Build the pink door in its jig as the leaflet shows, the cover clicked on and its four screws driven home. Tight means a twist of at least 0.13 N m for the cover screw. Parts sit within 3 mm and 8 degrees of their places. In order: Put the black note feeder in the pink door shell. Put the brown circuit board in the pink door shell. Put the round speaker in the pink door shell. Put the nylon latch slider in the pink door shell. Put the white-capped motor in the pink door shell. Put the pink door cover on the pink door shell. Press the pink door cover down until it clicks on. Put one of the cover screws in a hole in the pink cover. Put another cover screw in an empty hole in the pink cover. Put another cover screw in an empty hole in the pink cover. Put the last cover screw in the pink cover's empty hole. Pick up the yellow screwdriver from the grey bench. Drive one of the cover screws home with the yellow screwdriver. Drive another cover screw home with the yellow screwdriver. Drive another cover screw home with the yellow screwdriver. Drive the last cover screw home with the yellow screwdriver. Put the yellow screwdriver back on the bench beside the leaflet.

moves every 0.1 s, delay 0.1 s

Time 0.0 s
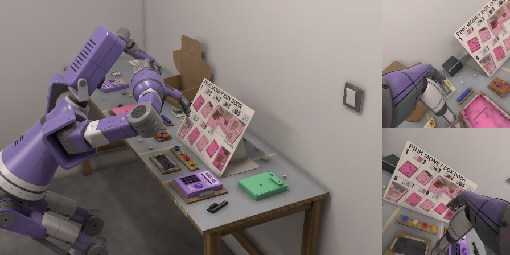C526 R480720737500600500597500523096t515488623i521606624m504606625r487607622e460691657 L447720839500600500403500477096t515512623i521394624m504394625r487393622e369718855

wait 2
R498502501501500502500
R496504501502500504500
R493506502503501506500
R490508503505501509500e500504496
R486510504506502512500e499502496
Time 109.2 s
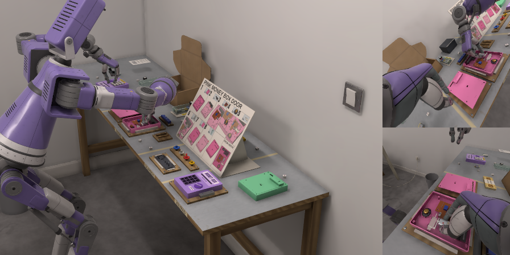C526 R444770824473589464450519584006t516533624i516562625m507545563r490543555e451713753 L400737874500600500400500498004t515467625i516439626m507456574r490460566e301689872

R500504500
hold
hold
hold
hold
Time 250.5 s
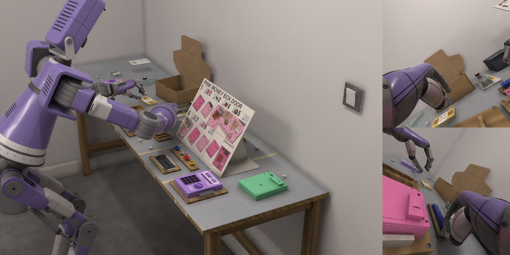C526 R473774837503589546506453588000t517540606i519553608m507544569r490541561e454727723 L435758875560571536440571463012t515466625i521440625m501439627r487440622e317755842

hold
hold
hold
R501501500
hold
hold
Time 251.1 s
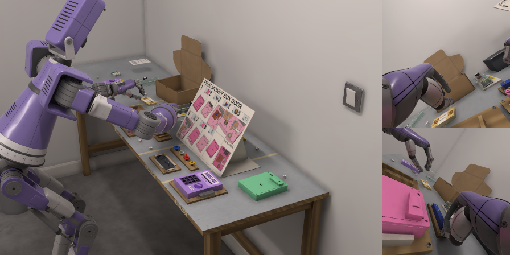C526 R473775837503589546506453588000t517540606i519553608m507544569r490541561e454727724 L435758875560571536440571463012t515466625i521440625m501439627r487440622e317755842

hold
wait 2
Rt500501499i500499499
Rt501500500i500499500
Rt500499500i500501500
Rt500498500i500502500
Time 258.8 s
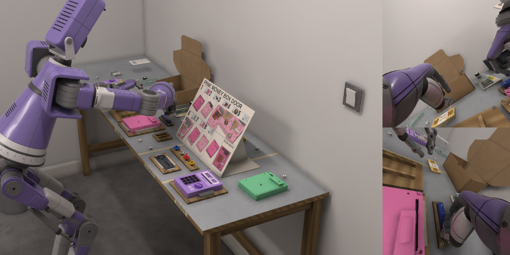C526 R470775841500600500515500599000t517537606i519551608m507544570r490541562e455713746 L435758875560571536440571463012t515466625i521440625m501439627r487440622e317755842

hold
hold
R500500501
hold
R500500501
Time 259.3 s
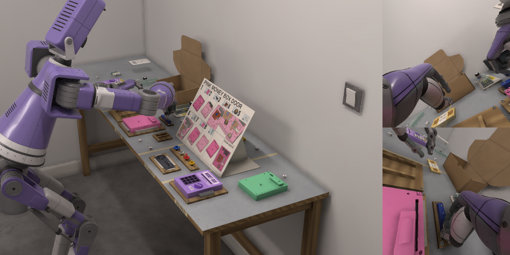C526 R470775842500600500515500599000t517537606i519551608m507544570r490541562e454713746 L435758875560571536440571463012t515466625i521440625m501439627r487440622e317755842

hold
hold
hold
hold
R500500501
hold
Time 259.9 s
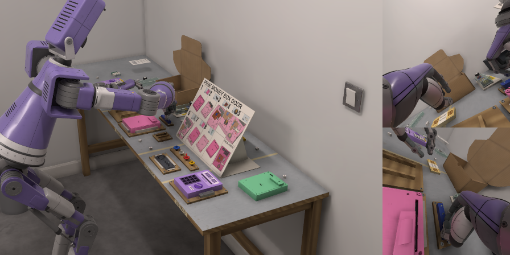C526 R470775842500600500515500599000t517537606i519551608m507544570r490541562e454713746 L435758875560571536440571463012t515466625i521440625m501439627r487440622e317755842

hold
R500500500
R500499500
R500498500
R500498500
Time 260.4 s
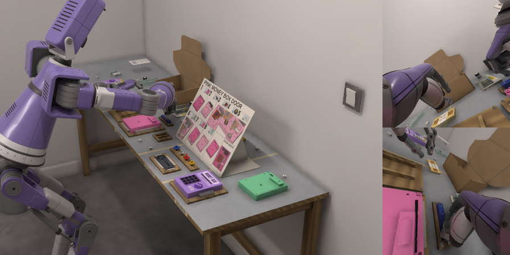C526 R470775842500600500515500599000t517537606i519551608m507544570r490541562e454712746 L435758875560571536440571463012t515466625i521440625m501439627r487440622e317755842

R500497500
R500497500
R500497500
R500498500
hold
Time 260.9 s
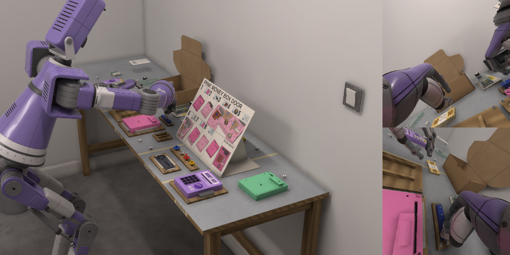C526 R470773842500600500515500599000t517537606i519551608m507544570r490541562e455712746 L435758875560571536440571463012t515466625i521440625m501439627r487440622e317755842

hold
hold
R500495500
R499490500e503492499
R496485501e503490498
R490484501e503490498
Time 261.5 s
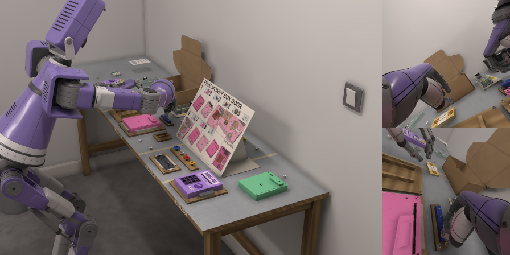C526 R470771842500600500515500599000t517537606i519551608m507544570r490541562e455710746 L435758875560571536440571463012t515466625i521440625m501439627r487440622e317755842

R477486504502500500500e503492496
R464491506504500500500e503496496
R456495507504500500500
R458498506504500500500
R468502505503500500500
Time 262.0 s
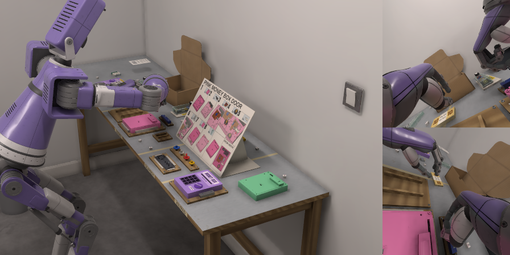C526 R456765844501600504515496599000t517537606i519551608m507544570r490541562e457707745 L435758875560571536440571463012t515466625i521440625m501439627r487440622e317755842

R478507503502500500500
R487511502502500500500
R491512502
R494508501
hold
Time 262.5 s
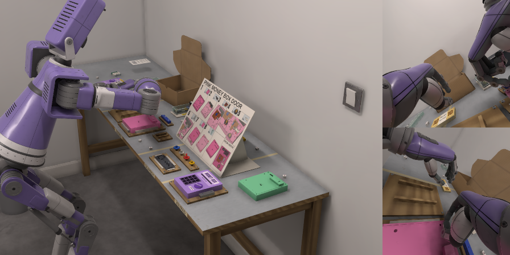C526 R445769846501600508515492598000t517537606i519551608m507544570r490541562e455712746 L435758875560571536440571463012t515466625i521440625m501439627r487440622e317755842

hold
hold
hold
L505503503500505501500
L510507506500512502500
L516511509500518504500
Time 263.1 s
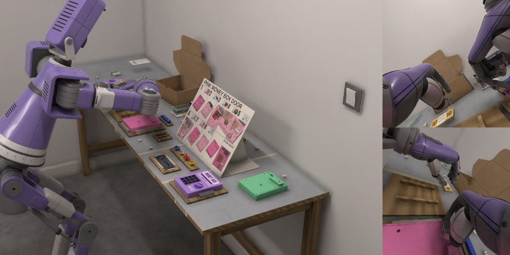C526 R444769846501600508515491598000t517537606i519551608m507544570r490541562e455712745 L437759876562571533437570466012t515466625i521440625m501439627r487440622e317754844

L519513511500522504500
L520513512499523504500
L519513512499523505500
L518511512499521505500
L515510512499518504500
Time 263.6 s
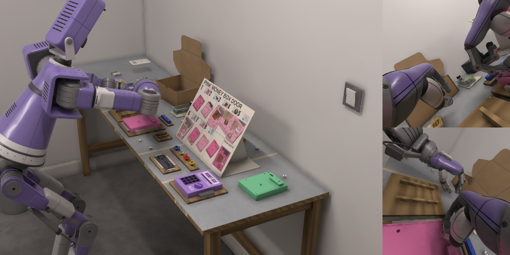C526 R444769846501600508515492598000t517537606i519551608m507544570r490541562e455712745 L448766881564577506423564496012t515466625i521440625m501439627r487440622e327728872

L513509512500516503500e533467520
L514510513500517503500e536478512
L517513511499520504500e543489505
L517512510500520505500
L514509508500516505500
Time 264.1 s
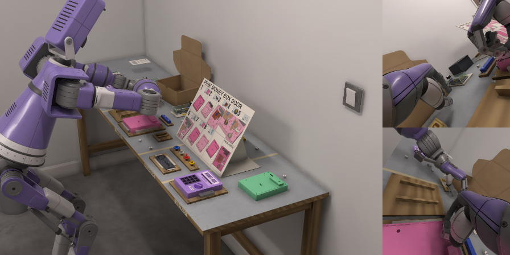C526 R444770846501600508515492598000t517537606i519551608m507544570r490541562e455712745 L455772886559580487422560519012t515466625i521440625m501439627r487440622e343718878

L509505505500510503500
R500500500 L504503502500505501500
hold
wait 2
R500501500499500500500
R500501499497500500500
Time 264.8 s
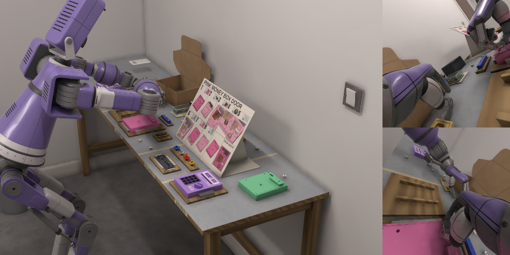C526 R444769846501600508515491598000t517537606i519551608m507544570r490541562e455712745 L458774887554582479424558529012t515466625i521440625m501439627r487440622e356718877

R500502499497500500500
R500502500497500500500
R500503500
R500502500
hold
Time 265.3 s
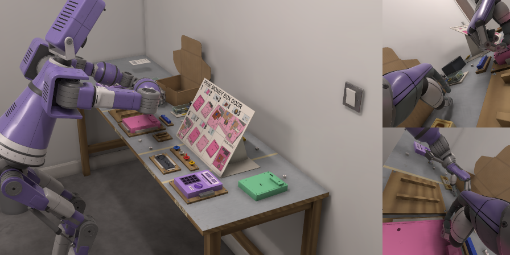C526 R444771846501600504515496599000t517537606i519551608m507544570r490541562e454712747 L458774887554582479424558529012t515466625i521440625m501439627r487440622e356718877

R500501500
hold
hold
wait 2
R499500501
hold
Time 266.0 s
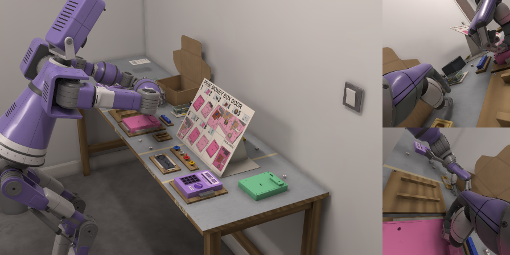C526 R444771846501600504515496599000t517537606i519551608m507544570r490541562e454712747 L458774887554582479424558529012t515466625i521440625m501439627r487440622e356718877

R500501500
hold
hold
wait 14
R500501500
hold
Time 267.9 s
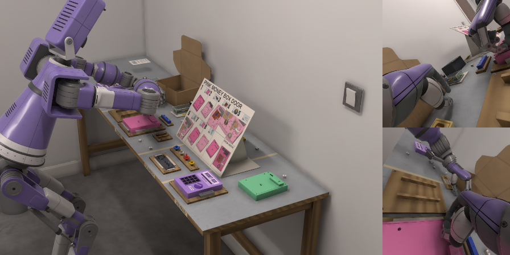C526 R444771846501600504515496599000t517537606i519551608m507544570r490541562e454712747 L458774887554582479424558529012t515466625i521440625m501439627r487440622e356718877

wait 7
R500501500
hold
hold
hold
hold
hold
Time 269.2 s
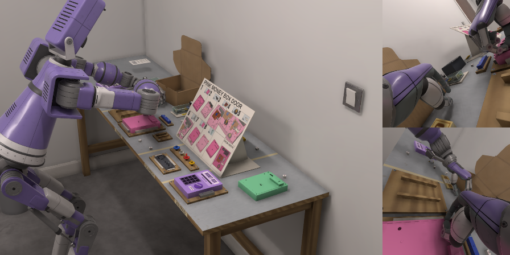C526 R444772846501600504515496599000t517537606i519551608m507544570r490541562e454712747 L458774887554582479424558529012t515466625i521440625m501439627r487440622e356718877

Rt500501500i500499500
Rt501500500i500499500
Rt500499500i500501500
Rt500498500i500502500
Rt500496500i499507500m500500501r500500501
Rt500497500i499507500m500500502r500500502
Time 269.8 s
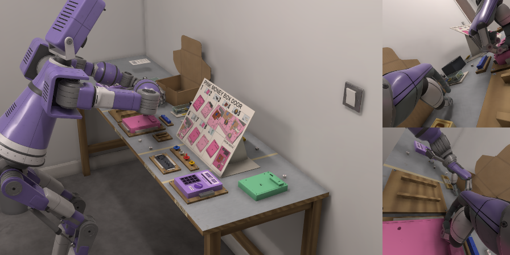C526 R444772846501600504515496599000t518535606i519552608m507544570r490541562e454712747 L458774887554582479424558529012t515466625i521440625m501439627r487440622e356718877

Rt500499500r500500503
Rt500502500m499500502
Rt500502500i500501500m499500502r500500502
hold
Rm500500502
Rm500500501
R501497500
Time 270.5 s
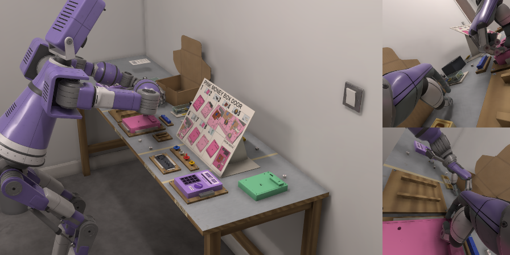C526 R444772846501600504515496599001t518535606i518559608m506543574r490541566e454712747 L458774887554582479424558529012t515466625i521440625m501439627r487440622e356718877

R501493500
R506489500
R515489500e504489498
R526492499
R535497499498500501500
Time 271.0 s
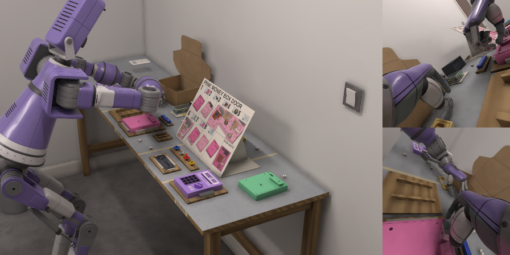C526 R450768846501600504515496599001t518535606i518559608m506543574r490541566e455709747 L458774887554582479424558529012t515466625i521440625m501439627r487440622e356719877

R538500499497500501500
R537501500497500501500
R531502500
R524503500
R514503499
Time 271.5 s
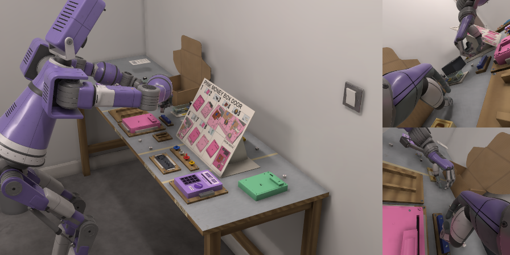C526 R467768846499600500515500599001t518535606i518559608m506543574r490541566e454709749 L458774887554582480424558529012t515466625i521440625m501439627r487440622e356719877

R506501499500500499500
R501500500
hold
hold
R498508501
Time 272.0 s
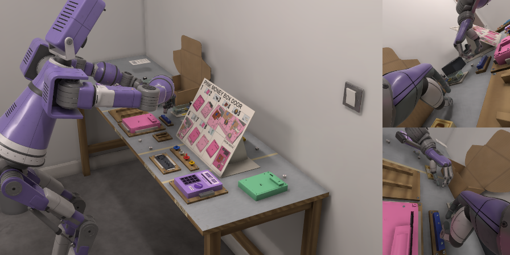C526 R469768846500600500515500599001t518535606i518559608m506543574r490541566e454709749 L458774887554582480424558529012t515466625i521440625m501439627r487440622e356719877

R496516503
R496518502
R498513501e497503503
R500507500
hold
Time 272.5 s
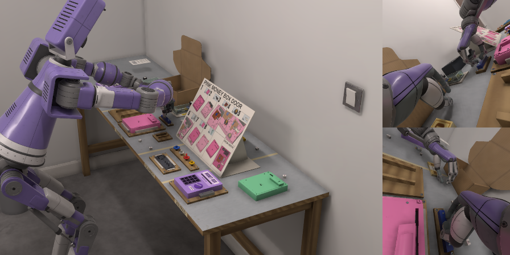C526 R468775846500600500515500599001t518535606i518559608m506543574r490541566e453712750 L458773887554582479424558529012t515466625i521440625m501439627r487440622e356718877

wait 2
Rt500502500i500497500
Rt500504500i501495500
Ri501495500
Ri501495499
Rt500502500i500496499
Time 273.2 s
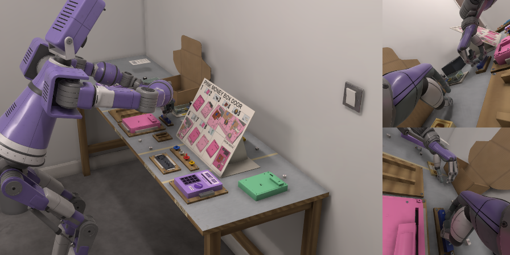C526 R468775846500600500515500599000t518539606i519554608m506543574r490541566e453712751 L458774887554582479424558529012t515466625i521440625m501439627r487440622e356718876

Rt500503500i499500500
Rt500500499i500499499m500500499r500500499
Rm500500497r500500498
Rt500501499i500497499r500500497
Rm500500497r500500497
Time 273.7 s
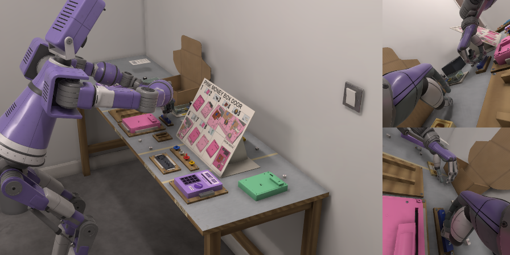C526 R468775846500600500515500599000t517539606i519553607m506544572r490541564e453712751 L458774887554582479424558529012t515466625i521440625m501439627r487440622e356718876

hold
Rm500500498
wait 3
R500500500
hold
R501500500
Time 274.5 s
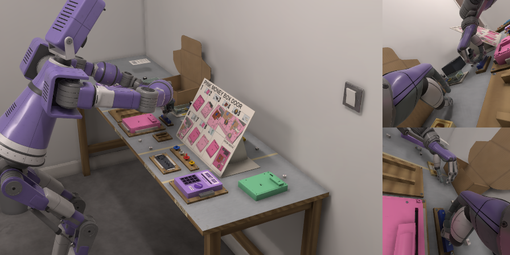C526 R468775846500600500515500599000t517539607i519552608m506544569r490541562e453711751 L458774887554582479424558529012t515466625i521440625m501439627r487440622e356718876

hold
R501500500
hold
hold
hold
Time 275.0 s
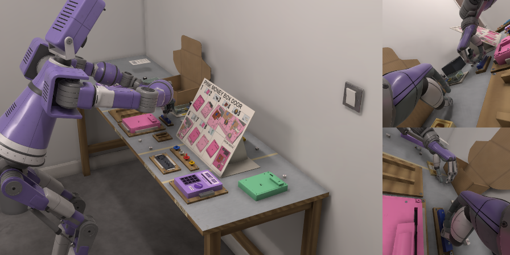C526 R468775846500600500515500599000t517539607i519552608m506544569r490541562e453712751 L458774887554582479424558529012t515466625i521440625m501439627r487440622e356718876

Rt500501499i500499499
Rt501500500i500499500
Rt500499500i500501500
Rt500497500i500504500m500500501
Rt500496500i499507500m500500502r500500502
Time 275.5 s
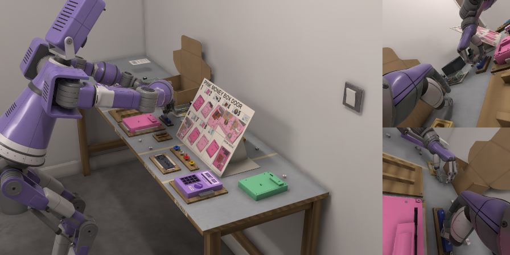C526 R468775846500600500515500599000t518538607i519552608m506544569r490541562e453712751 L458774887554582479424558529012t515466625i521440625m501439627r487440622e356718876

Rt500498500m500500502r500500503
Rt500499500m500500502
Rm500500502r500500502
Rm500500502
Rm500500502
hold
R499500500
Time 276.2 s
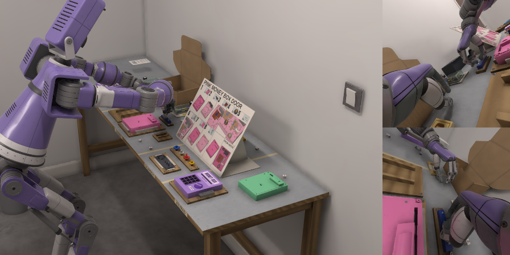C526 R468775846500600500515500599001t517535606i518559608m506543574r490541566e453712751 L458774887554582479424558529012t515466625i521440625m501439627r487440622e356718876

R498500501
hold
R499500500
hold
hold
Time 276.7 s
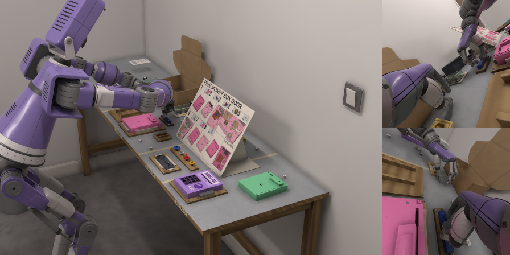C526 R467775846500600500515500599001t517535606i518559608m506543574r490541566e453712751 L458774887554582479424558529012t515466625i521440625m501439627r487440622e356718876

R500500500
hold
hold
R499500500
R498501500
R499501500
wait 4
Rt500504500i501495500
hold
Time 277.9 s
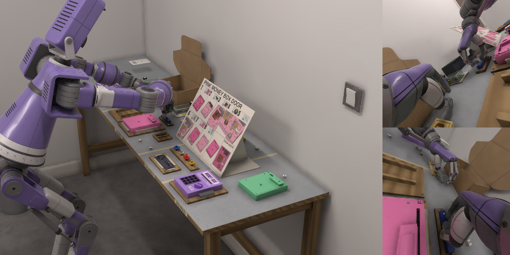C526 R467775846500600500515500599001t518535606i518559608m506543574r490541566e453712751 L458774887554582479424558529012t515466625i521440625m501439627r487440622e356718876

Rt500504500i501495500
Ri500495500
Rt500503500
Rt500499499i500499499
Rt500500499i500498498m500500499r500500499
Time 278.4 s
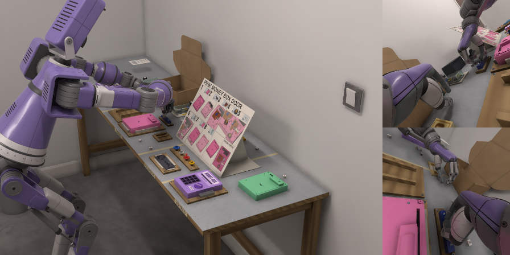C526 R467775847500600500515500599000t517539607i519553609m506543574r490541566e453712751 L458774887554582479424558529012t515466625i521440625m501439627r487440622e356718876

Rm500500497r500500498
Rt500502499i500497499r500500497
Rm500500497
Rr500500498
hold
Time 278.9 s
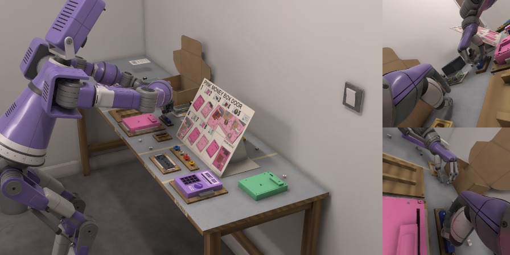C526 R467775846500600500515500599000t517539606i519551608m507544570r490541563e453712751 L458774887554582479424558529012t515466625i521440625m501439627r487440622e356718876

Ri500499499
Rm500500499
hold
hold
hold
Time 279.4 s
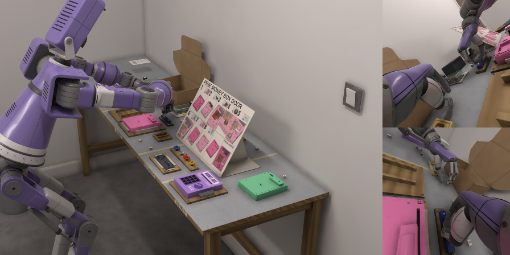C526 R467775846500600500515500599000t517539606i519551608m507544569r490541562e453712751 L458774887554582479424558529012t515466625i521440625m501439627r487440622e356718876

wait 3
Rt500499500i499503500m500500502r500500502
Rt500497500i499506500r500500504
Rt500496500i499507500m500500502
Rm500500502
Rm499500502
